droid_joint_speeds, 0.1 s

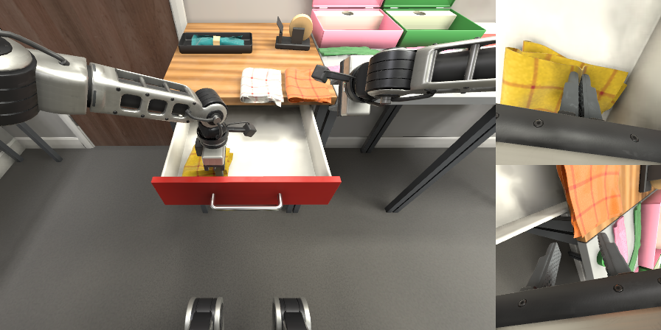R joints 106 46 -123 106 -138 49 -4, 582 -214 854, 74 1 -67, 67 1 74, 51. L joints 88 17 -120 80 -86 60 -27, 473 78 690, 0 0 -100, -100 -2 0, 3. Torso joints 306. Base. Head 0 52. Camera 115 0 1172, 62 0 -79, 0 -100 0

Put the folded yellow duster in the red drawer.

[0.00, 0.00, 0.00, 0.00, 0.00, 0.00, 0.00, 0.54, 0.00, 0.00, 0.00, 0.00, 0.00, 0.00, 0.00, 1.00, 0.000, 0.000, 0.000, 0.00, 0.00, 0.00]
